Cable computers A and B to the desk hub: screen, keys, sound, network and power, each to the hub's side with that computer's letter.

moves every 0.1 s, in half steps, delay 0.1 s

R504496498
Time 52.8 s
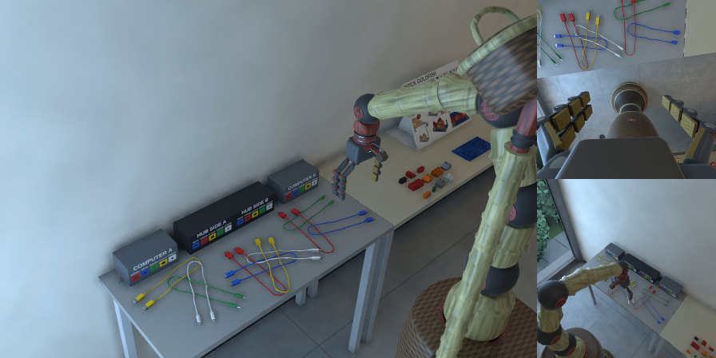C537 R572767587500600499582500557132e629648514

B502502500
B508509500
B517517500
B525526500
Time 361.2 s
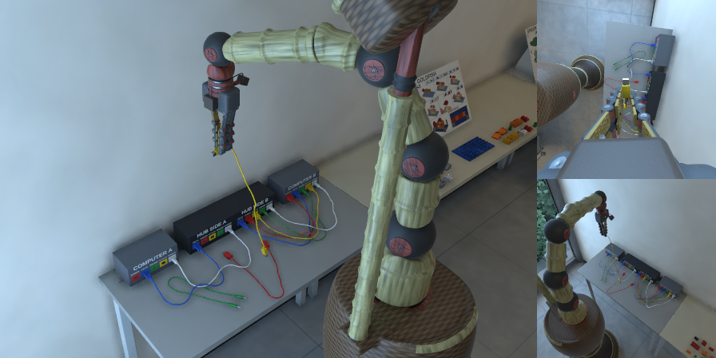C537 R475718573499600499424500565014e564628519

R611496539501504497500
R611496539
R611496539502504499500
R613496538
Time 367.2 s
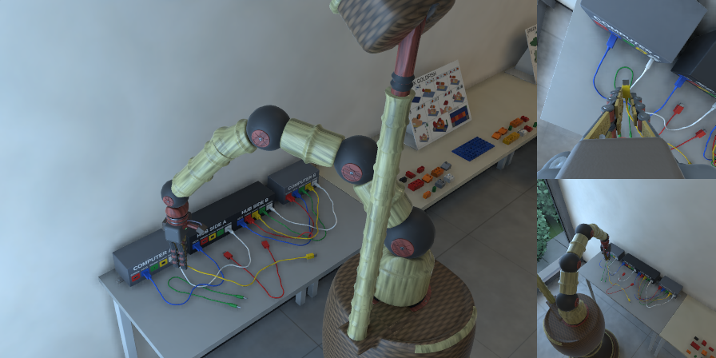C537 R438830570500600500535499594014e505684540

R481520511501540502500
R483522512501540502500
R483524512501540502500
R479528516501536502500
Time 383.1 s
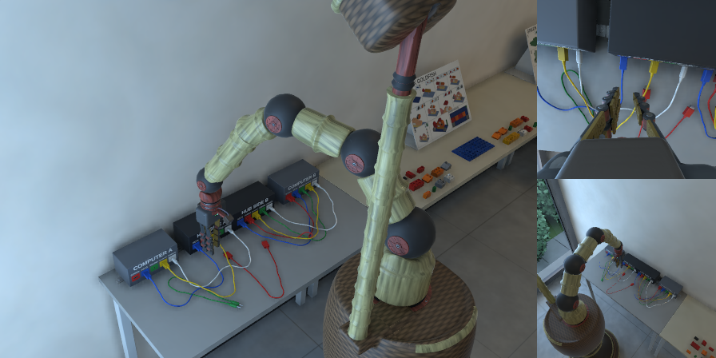C537 R460836592500600501562500578027e515684556

R492498388497474499500
R494500387498472501500
R495508393498474501500
R494516402498476501500
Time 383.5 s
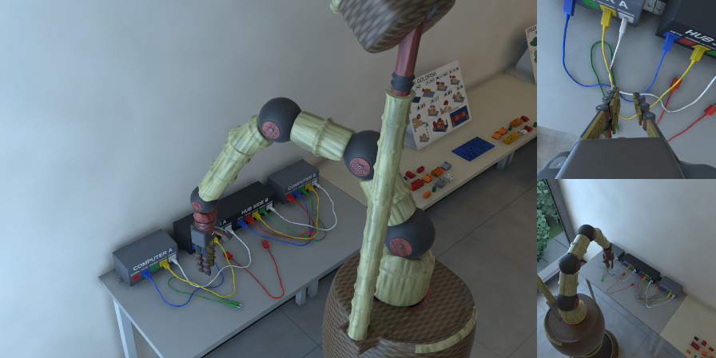C537 R458837570500600501546499589027e512680544

R494520422498480501500
R497518443498484501500
R502510469
hold
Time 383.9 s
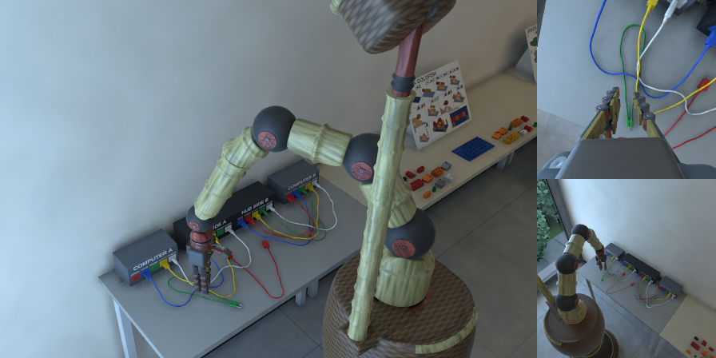C537 R457841556500600500534500594027e509681535

R503496501500500500500
R503496501
hold
hold
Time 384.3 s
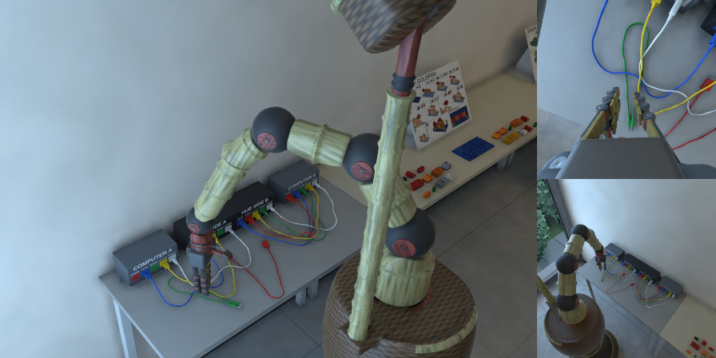C537 R457841555500600500534500594027e508681535

R503504503
R504510505500502500486
hold
R503500501
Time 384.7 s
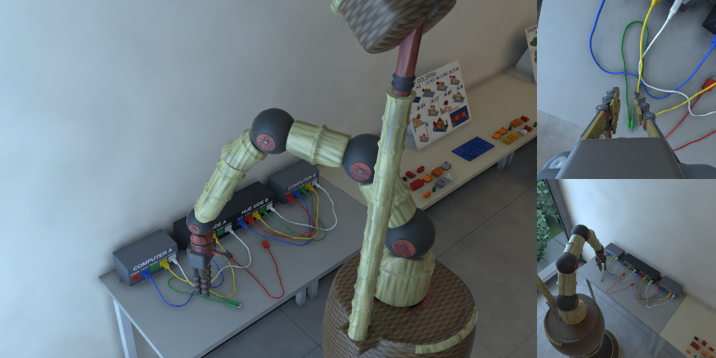C537 R457843556500600500534500594027e508683535

hold
hold
hold
hold
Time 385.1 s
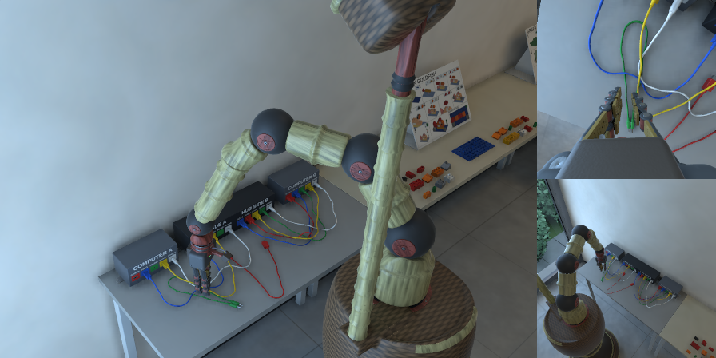C537 R458843556500600500535500594016e508683535

hold
R502500499
R502512499
R504526498
R504536500
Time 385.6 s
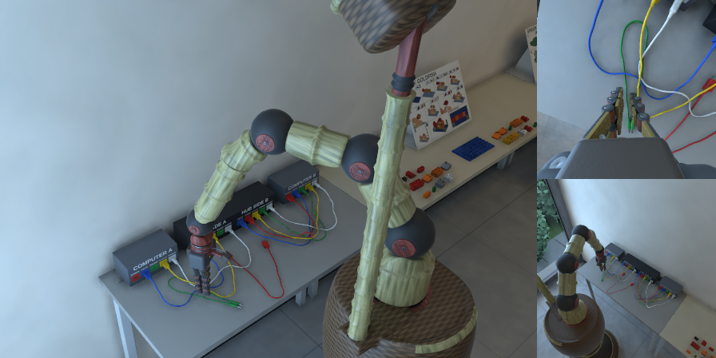C537 R457844556500600500535500594013e507684535

R501536502
R502530499
R502520499
R502508499
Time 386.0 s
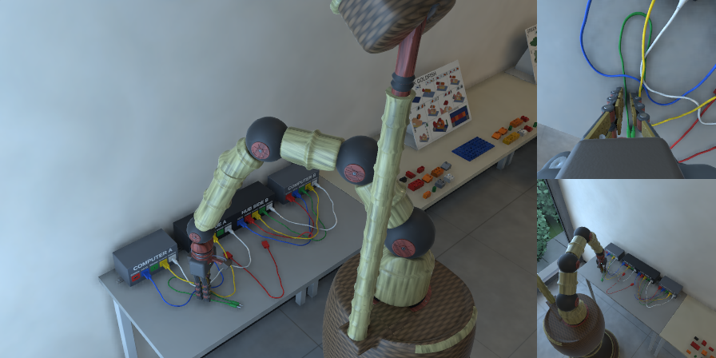C537 R458852556501600500535500594013e505690537

hold
R503502501501500502487
hold
hold
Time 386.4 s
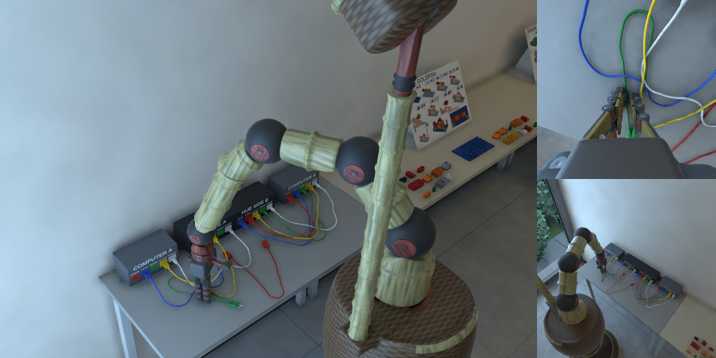C537 R458853556501600500535500594013e504691537

R502502499500500500500
R503500501
hold
hold
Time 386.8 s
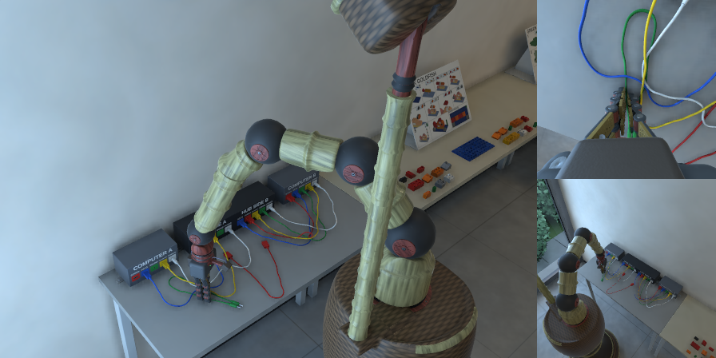C537 R457853556501600500535500594003e504691537

hold
hold
hold
R503478497500504500500
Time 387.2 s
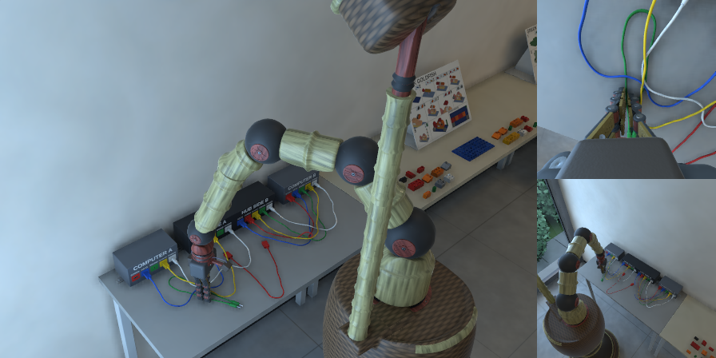C537 R457853556500600500535500594003e504691537

R502460495500510500500
R497454493501520502500
R500468489500528500500
R497482488500532500500
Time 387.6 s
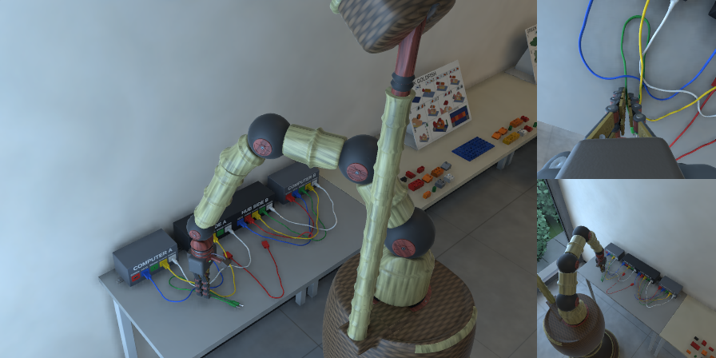C537 R457847555500600500544500590003e506686536

R495490489500532500500
R496494491500532500500
R498496490498532501500
R498496490498532501500
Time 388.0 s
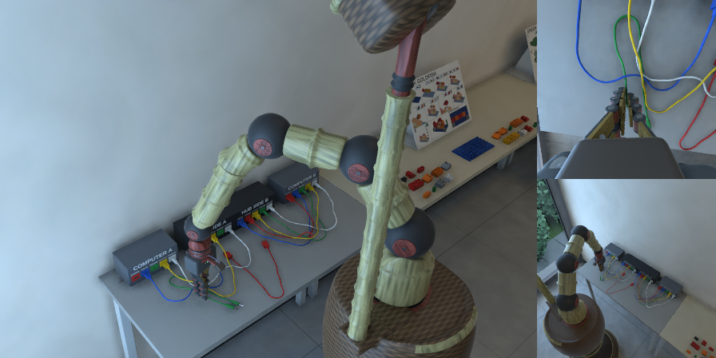C537 R456846553501600500563500578003e506685534

R499496492501532502500
R499496492501532502500
R500498491500532500500
R499498494500532500500
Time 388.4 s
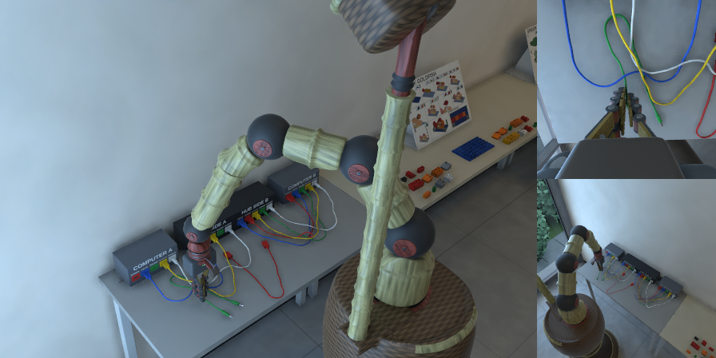C537 R455846551500600500578500562003e506685533

R500498496500532500500
R500500496498532501500
R501502493498532501500
R498510490500532500500
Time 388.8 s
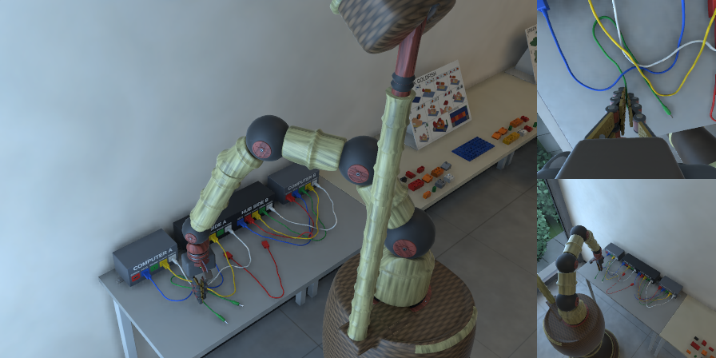C537 R455846550500600500590500543003e505686532

R496516486500530500500
R495526485500520500500
R495526485501512502510
R500518489
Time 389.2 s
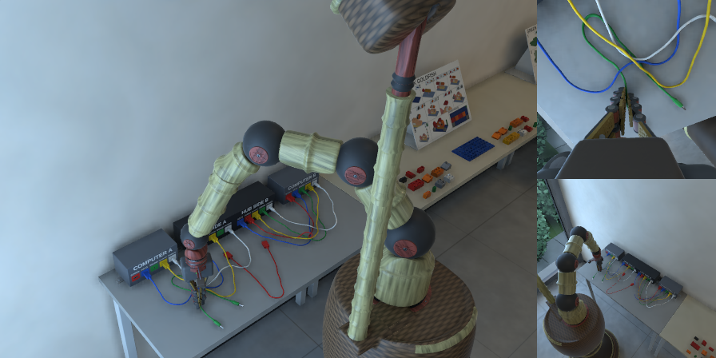C537 R453851547501600500596500527003e503689531

R502504495
hold
hold
hold
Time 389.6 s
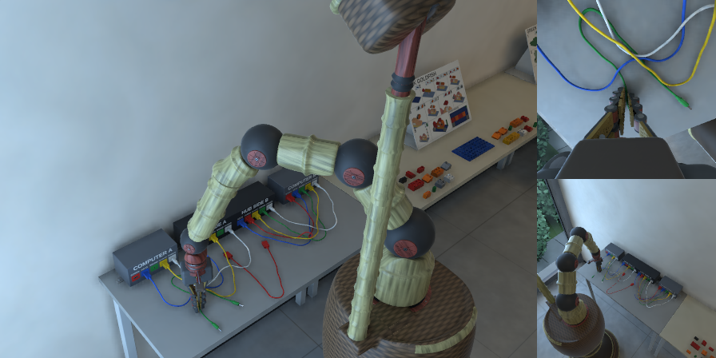C537 R453853546500600500597500525008e502691531

hold
hold
R502494499
R504484498500494500500
R505474496500486500500
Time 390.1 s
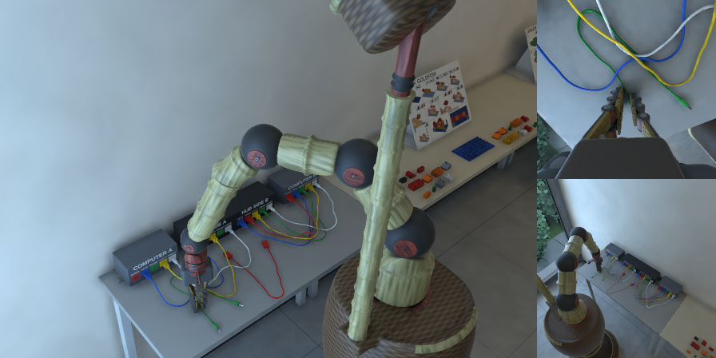C537 R453852546500600500597500525013e502691531

R505472496500474500500
R507478495500466500500
R507482495500462500500
R504484494500460500500
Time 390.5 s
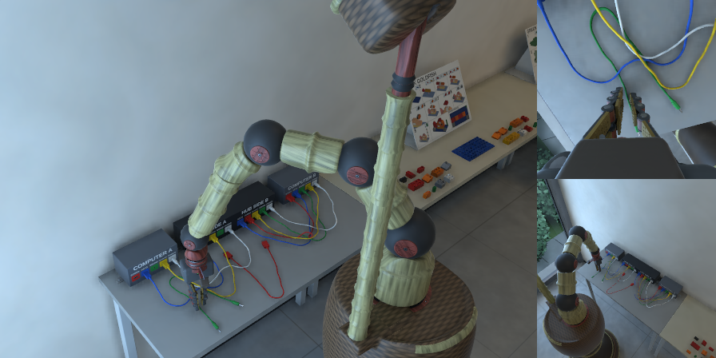C537 R454848546500600500590500543013e503687530

R504486494500460500500
R505484496500458500500
R507484495500458500500
R507484495500460500500
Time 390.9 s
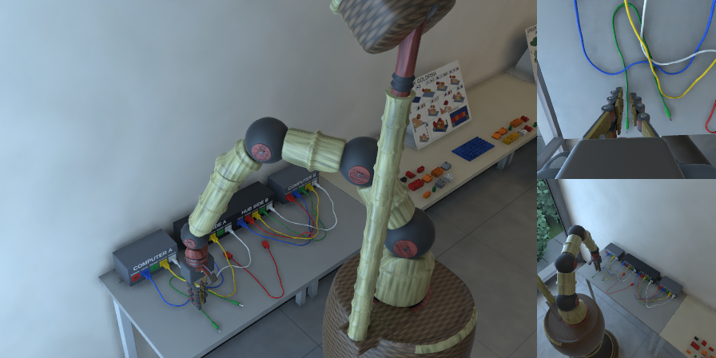C537 R454846545500600500574500567013e504685529

R506486493500460500500
R506484493500460500500
R506484493500460500500
R507484495500460500500
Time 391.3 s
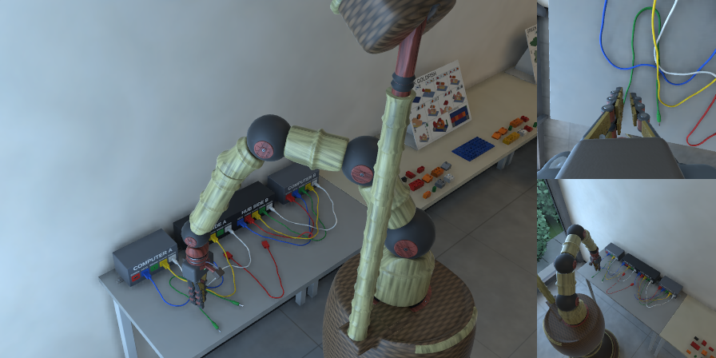C537 R455843544500600500553500585013e506683528

R505484496500458500500
R504486494502458499500
R506486493502460499500
R506486493500460500500
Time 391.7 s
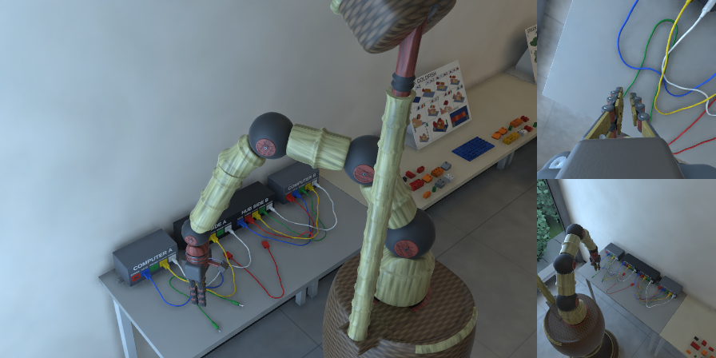C537 R455841543500600500526500596013e507681527

R507486495500460500500
R507486495500460500500
R506486493500460500500
R506486493500460500540
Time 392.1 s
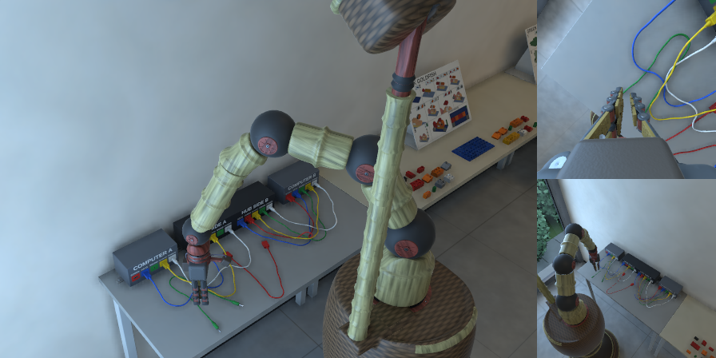C537 R456839541500600500498500600013e508679526

R506488493500458500540
R508488492500458500540
R507490490500460500540
R507490490500460500540
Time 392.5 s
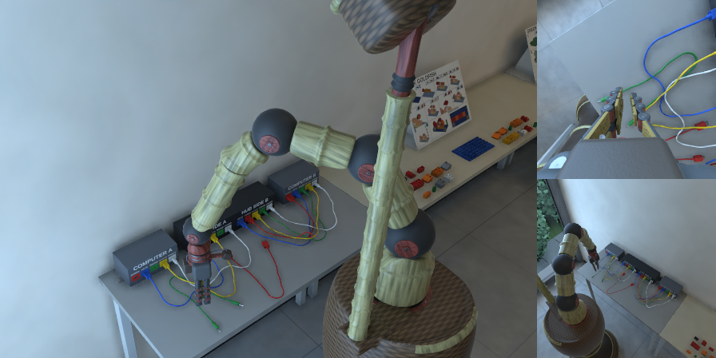C537 R457837540500600500470500595017e509677526

R507490490500460500540
R508492492500460500534
R509494490500460500500
R510496489500460500500
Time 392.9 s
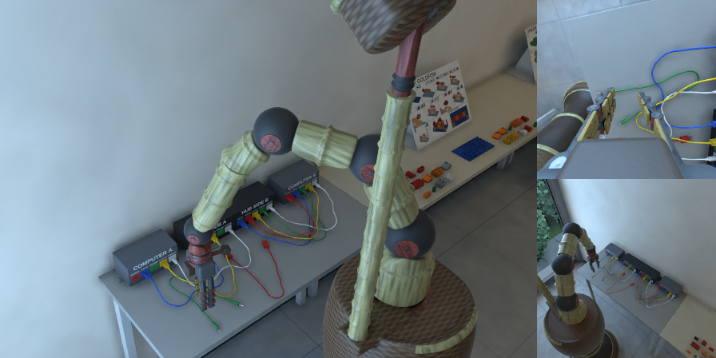C537 R458836538500600500445500583050e509676524

R510496487500460500500
R510498487500458500500
R508498488500458500500
R509500490500460500500
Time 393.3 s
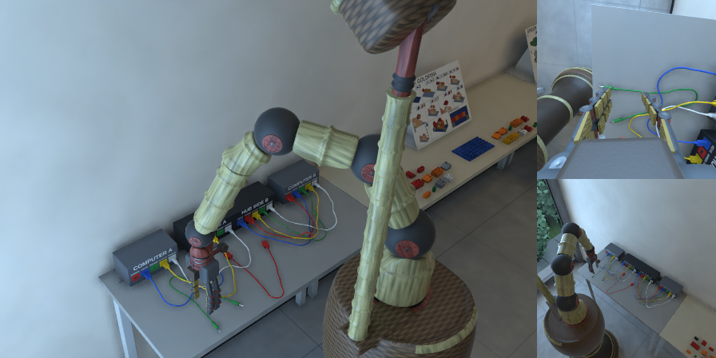C537 R459836536500600500423500564062e510675523

R509500490500460500500
R510500489500460500500
R509500490500460500500
R509502490500462500500
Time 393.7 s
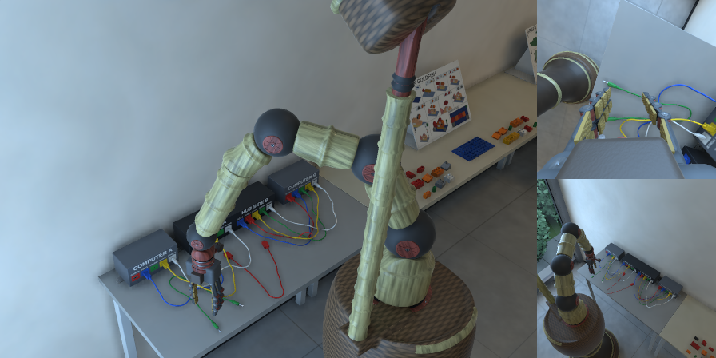C537 R461837534500600500408500540062e510675522

R506500493500476500500
R505498496501490502500
R502496499
hold
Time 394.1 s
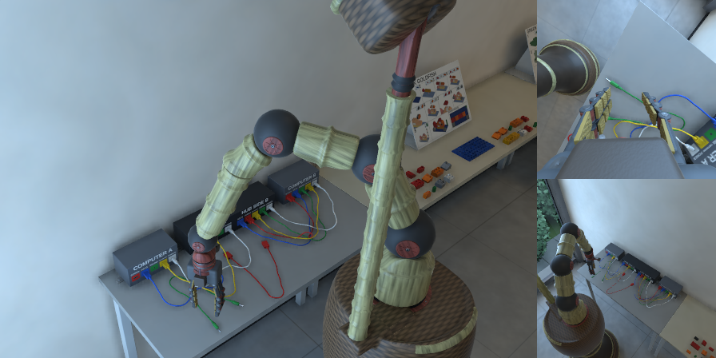C537 R461838533500600500403500526062e510675521

hold
R505498496500484500500
R508500492500468500500
R510502489500460500500
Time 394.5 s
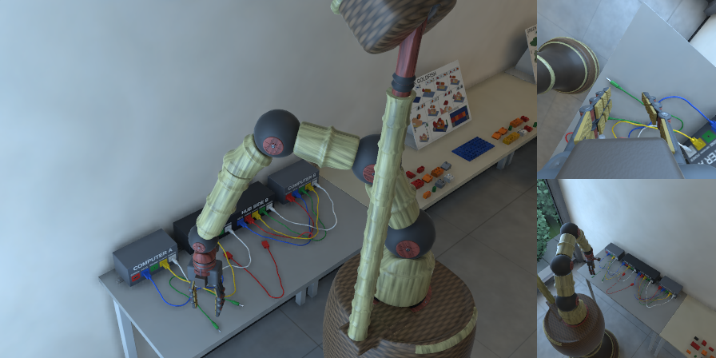C537 R461838533500600500402500519062e510675521

R510502487500460500500
R508502488500460500500
R509502490500460500500
R509502490500460500500
